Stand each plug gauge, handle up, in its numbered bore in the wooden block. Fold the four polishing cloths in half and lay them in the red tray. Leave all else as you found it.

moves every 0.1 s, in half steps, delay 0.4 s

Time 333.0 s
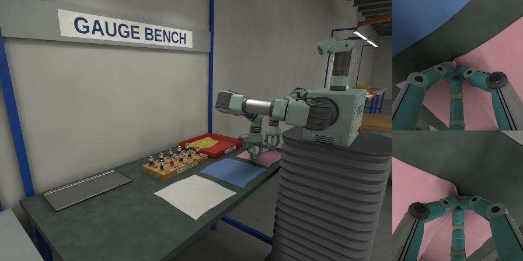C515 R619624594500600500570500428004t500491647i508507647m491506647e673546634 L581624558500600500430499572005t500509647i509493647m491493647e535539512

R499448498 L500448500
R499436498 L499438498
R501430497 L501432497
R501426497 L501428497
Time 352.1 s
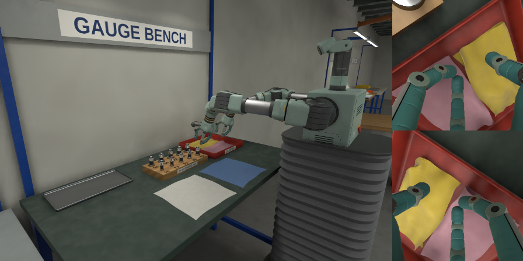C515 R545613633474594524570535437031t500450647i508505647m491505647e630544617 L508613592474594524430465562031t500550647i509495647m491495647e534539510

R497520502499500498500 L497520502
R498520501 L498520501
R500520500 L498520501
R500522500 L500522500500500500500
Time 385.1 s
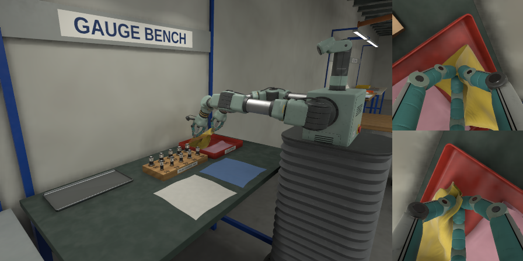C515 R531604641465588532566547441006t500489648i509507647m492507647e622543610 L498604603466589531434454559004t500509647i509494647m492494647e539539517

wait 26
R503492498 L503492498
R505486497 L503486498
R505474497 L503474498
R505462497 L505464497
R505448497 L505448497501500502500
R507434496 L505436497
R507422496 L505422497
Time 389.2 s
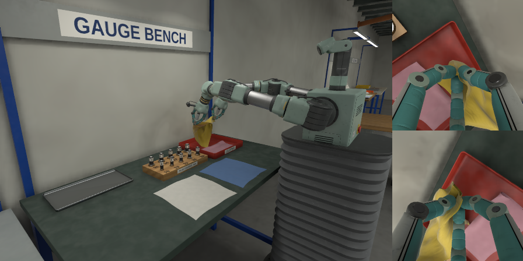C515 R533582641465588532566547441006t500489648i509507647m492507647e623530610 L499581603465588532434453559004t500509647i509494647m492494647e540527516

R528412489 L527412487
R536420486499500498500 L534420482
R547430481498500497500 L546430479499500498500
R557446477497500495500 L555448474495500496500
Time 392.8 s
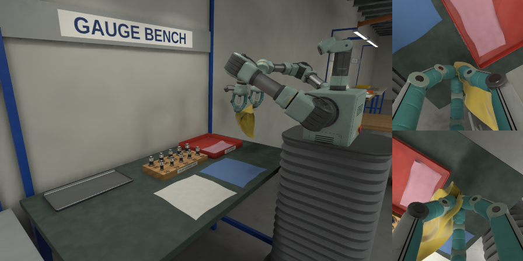C515 R594559617490599510574514434006t500489648i509507647m491508647e669506625 L559560578490599510426486566004t500509647i509494647m492494647e545499505

L496498498
hold
R499498496
L501498497
hold
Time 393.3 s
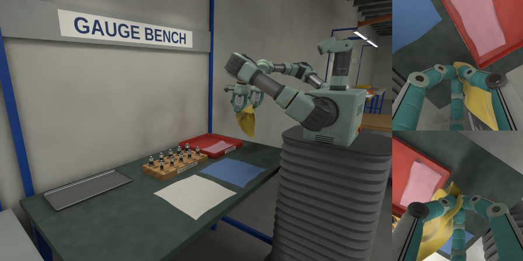C515 R594559617490599510574514434006t500489648i509507647m491508647e669506625 L559560578490599510426486566004t500509647i509494647m492494647e545499505

hold
hold
hold
hold
hold
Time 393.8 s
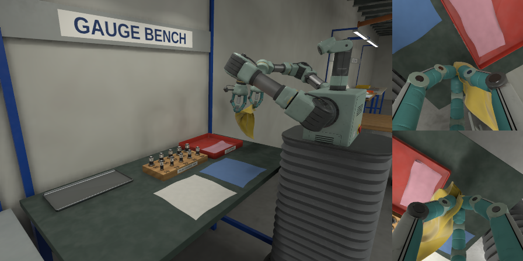C515 R593560617490599510574514434006t500489648i509507647m491508647e668506625 L558560578490599510426486566004t500509647i509494647m492494647e545499505

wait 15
R501500497 L502502496
R501506497 L502508496
R502518496499500498500 L502518496499500498500
R502530496 L502528496
R504542495498500497500 L502540496498500497500
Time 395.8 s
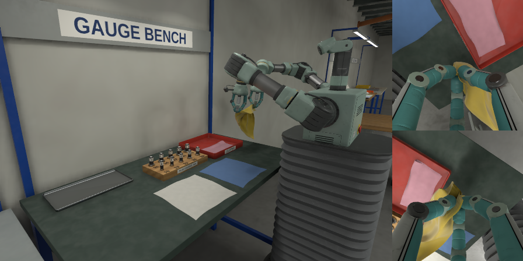C515 R593560617490599510574514434006t500489648i509507647m491508647e668506625 L558560578490599510426486566004t500509647i509494647m492494647e545499505

R504548495498500497500 L506546494498500497500
R508550490496500498500 L511550491498500497500
R513550487496500498500 L516548485496500498500
R518546481495500496500 L522542478495500496500
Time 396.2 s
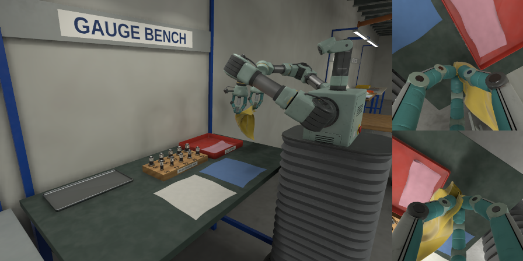C515 R593562617490599509574514434006t500489648i509507647m491508647e668507626 L559562578490599510426486566004t500509647i509494647m492494647e544501505

R523542477497500495500 L528536474495500496500
R528538474497500495500 L532528469496500493500
R532534469497500495500 L537522466
R534532468495500496500 L538520463496500493500
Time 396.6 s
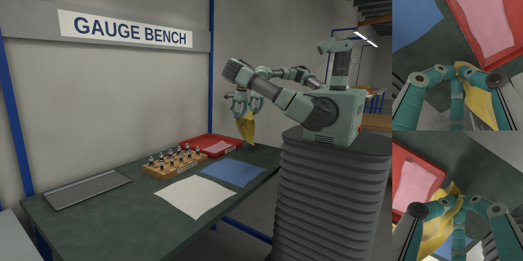C515 R594570616492599508574511434006t500489648i509507647m491508647e668512627 L560570577492599508426489566004t500509647i509494647m492494647e542505506

R533532466495500496500 L538520463
R532532469494500494500 L536522464494500494500
R532534469 L535524465
R531534470496500493500 L535528465494500494500
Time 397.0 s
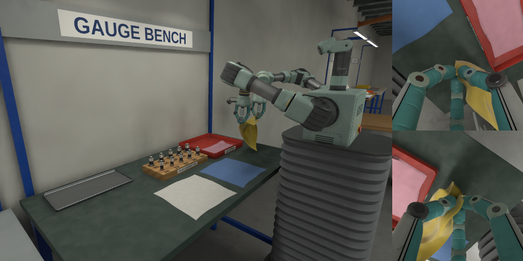C515 R599577613494600506574508434006t500489648i509507647m491508647e669516629 L565576573494600505426492567004t500509647i509494647m492494647e540508506

R531536470497500495500 L534530468497500495500
R531538470497500495500 L534532468496500493500
R531538470497500495500 L534532468
R531540470495500496500 L533532466497500495500
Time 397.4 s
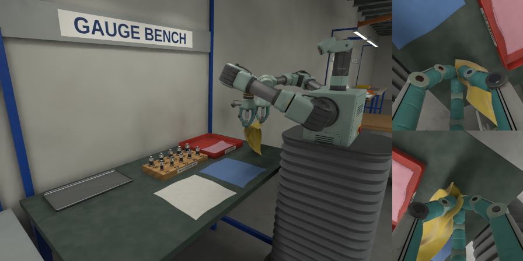C515 R604583608497600503574504433006t500489648i509507647m491508647e671519630 L571579568497600503426496567004t500509647i509494647m492494647e539510505

R529538471495500496500 L532534469497500495500e496520505
R527540472495500496500 L532534469495500496500
R527538472497500495500 L532534469495500496500
R528538474497500495500 L531534470495500496500
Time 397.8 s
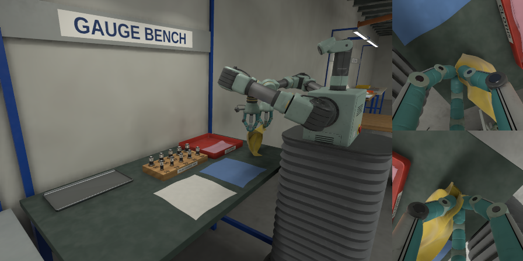C515 R609589603500600501575501433006t500489648i509507647m491508647e673523632 L576585563500600501426499567004t500509647i509494647m492494647e538513505

R527538475497500495500 L529534471497500495500
R525536476 L526534474497500495500
R522534476497500495500 L524532475
R522532476 L523532477498500497500
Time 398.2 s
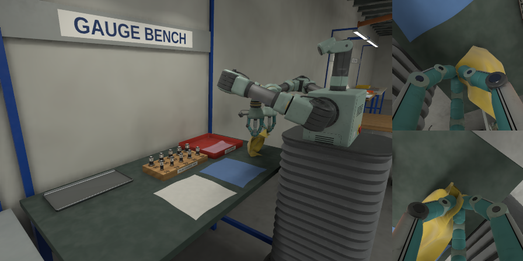C515 R613596599502600498575497433006t500489648i509507647m491508647e674527633 L581591558502600498426503567004t500509647i509494647m492494647e537516506

R523534477498500497500 L522532478498500497500
R522534478496500498500e502520503 L522534478
R522534478496500498500 L520532480498500497500
R520532480496500498500 L520532480498500497500
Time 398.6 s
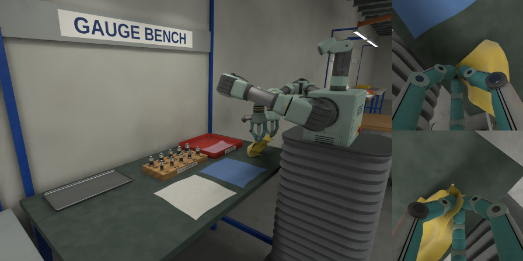C515 R617602596504600497574495433006t500489648i509507647m491508647e674531633 L585596555504600497426505567004t500509647i509494647m492494647e536520507

R520528480498500497500 L520528480
R516522485 L515522483498500497500
R511516488 L511516488
hold
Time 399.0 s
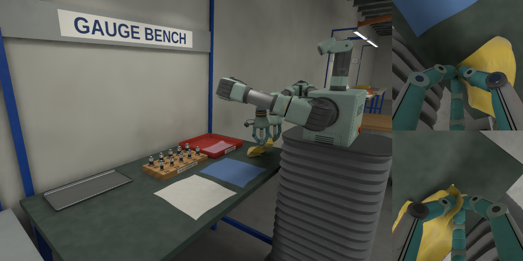C515 R621608592506600495574492434006t500489648i509507647m491508647e674535634 L589602551506600495426508567004t500509647i509494647m492494647e536524509

hold
hold
hold
hold
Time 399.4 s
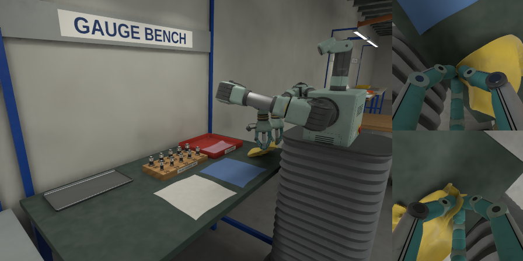C515 R624613590507600494574490434006t500489648i509507647m491508647e674538634 L592606549508600494426510566004t500509647i509494647m492494647e535528510

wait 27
R499494498 L499494498
R497492499 L497490499501500502500
R495486503501500502500 L492480503502500503500
R492480505502500503500 L490472507503500505500
R487472509505500504500 L485462510504500507500
R482466512506500506500 L483454514506500506500
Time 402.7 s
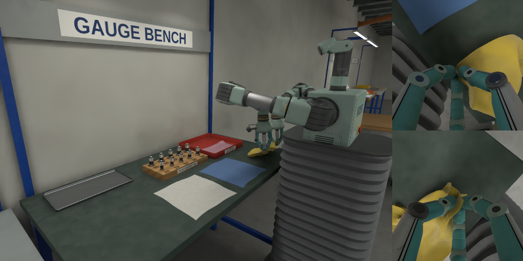C515 R624613590507600494574490434006t500489648i509507647m491508647e674538634 L592607549508599494426510566004t500509647i509494647m492494647e535529510

R479462516507500507500 L478448517507500507500
R476460518507500507500 L474446519507500507500
R474460522507500507500 L471448521507500507500
R472462523507500507500 L469452525507500507500
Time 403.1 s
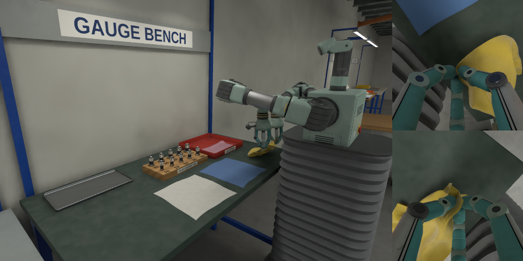C515 R623611591507600494574491434006t500489648i509507647m491508647e674537634 L591604550506600495426508567004t500509647i509494647m492494647e536526509

R469466525507500507500 L464456529507500507500
R464470529 L462460532505500508500
R462476532505500504500 L458464535505500508500
R458482535503500505500 L457470536505500508500
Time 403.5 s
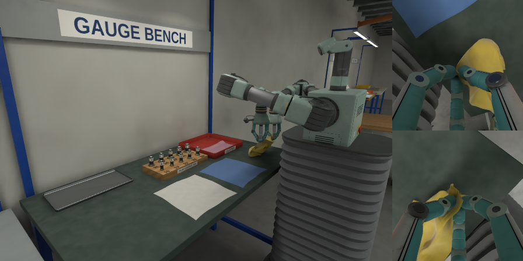C515 R619605594502600498574497433006t500489648i509507647m491508647e674533634 L586595553502600499426502567004t500509647i509494647m492494647e536519507

R457490536503500505500 L456478539507500507500
R457498536503500505500 L454484540507500507500
R460506534505500504500 L454492540506500506500
R463512531 L456498539506500506500
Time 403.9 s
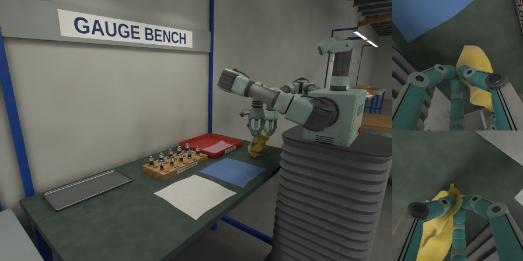C515 R613600599499600501574501433006t500489648i509507647m491508647e673530633 L580589559498600502426497567004t500509647i509494647m492494647e537514506

R467518529 L457504536
R468522528 L460510534505500504500
R470526524 L462516532
R472530523 L462520532503500505500
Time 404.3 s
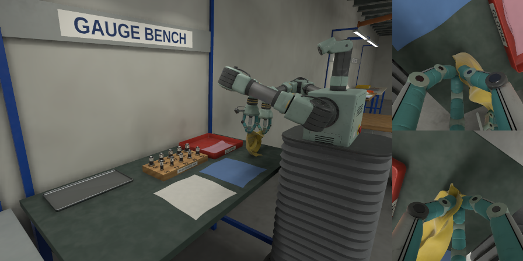C515 R606600606497600503574504433006t500489648i509507647m491508647e671529633 L573586566494600505426492567004t500509647i509494647m492494647e538512505

R474532522 L462522532503500505500
R474532522 L463522531
R479530519 L467522529504500502500
R481524515501500502500 L470520524504500502500
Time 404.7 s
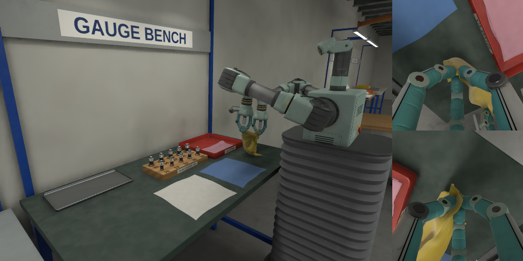C515 R601603610497600504574505433006t500489648i509507647m491508647e668531632 L567587571492599507426490566004t500509647i509494647m492494647e538514507

R488516510 L478514517
R492510505 L485508510
hold
R497500499 L496500501
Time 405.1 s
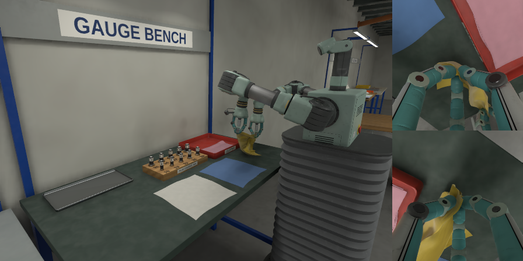C515 R596609614496600504574505433006t500489648i509507647m491508647e664535632 L560592578490599509426487566004t500509647i509494647m492494647e538517509

L499498498
hold
hold
hold
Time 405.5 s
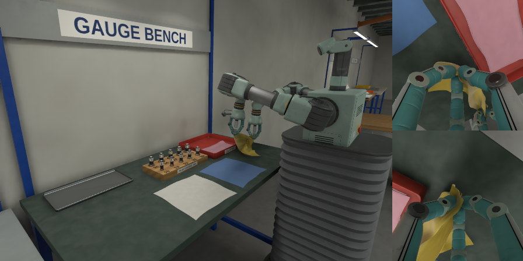C515 R594612616496600504574506433006t500489648i509507647m491508647e663537632 L557594580490599510426486566004t500509647i509494647m492494647e538519510

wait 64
Rt500492498
hold
Rt500492499
Rt500487501
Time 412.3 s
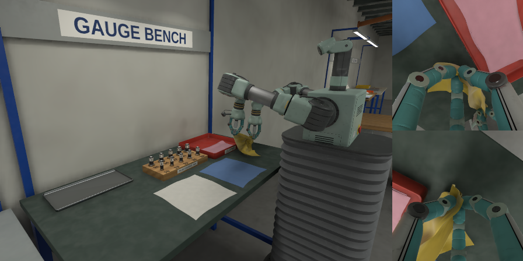C515 R594612616496600504574506433006t500489648i509507647m491508647e663537632 L556594580490599510426486566004t500509647i509494647m492494647e538519510

Rt500486501
Rt500485501
Rt500485500
Rt500484500
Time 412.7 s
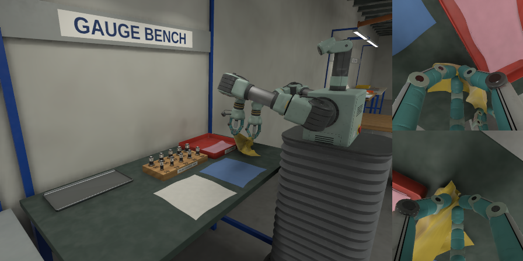C515 R594612616496600504574506433010t500480646i509505647m491505647e663537632 L556594580490599510426486566004t500509647i509494647m492494647e538519510

Rt500488499
hold
hold
Rt500499500
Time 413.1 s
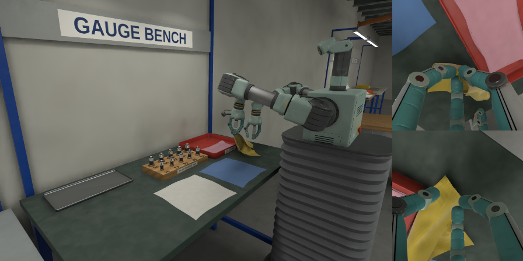C515 R594612616496600504574506433023t500461647i509505647m491505647e663537632 L556594580490599510426486566004t500509647i509494647m492494647e538519510

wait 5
R506496494499500498500 L501500497
R509492489 L499502496
R516488480498500497500 L497504495
R520482472498500497500 L495508492
R522480461495500496500 L493510490
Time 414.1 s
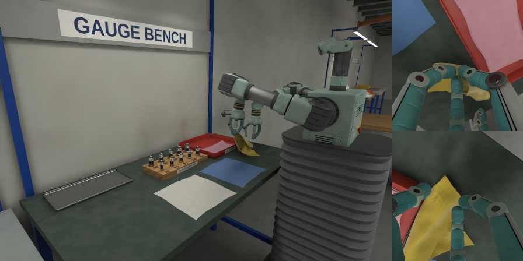C515 R594612616496600504574506433030t500451646i509505647m491505647e663537632 L556594580490599510426486566004t500509647i509494647m492494647e538519510

R522482457494500494500 L493512490
R519486449e491488497 L493512490
R513490443 L492512491
R505494439 L492512491
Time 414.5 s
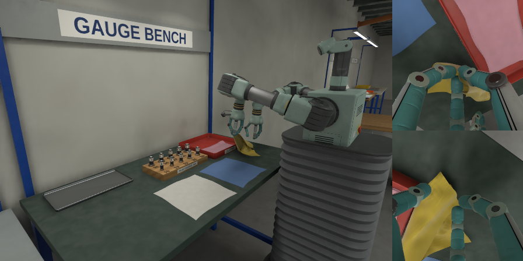C515 R596611614497600503574504433030t500451646i509505647m491505647e664536632 L556595580490599510426486566004t500509647i509494647m492494647e538520510

R500500438 L493512490
R494504437 L493512490
R491508439 L493512490
R488508438 L493512490
